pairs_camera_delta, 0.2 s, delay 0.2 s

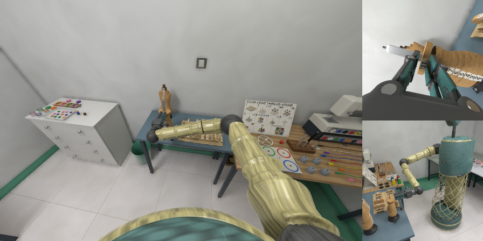R -144 -42 961, 17 -63 76, 0 77 64, 25. Base. Head -10 40. Camera 823, 0 -76 -64

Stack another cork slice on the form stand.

position x=+57 y=+17 z=-28 rotation rx=-13.4 ry=-0.9 rz=-12.5 grip=+4
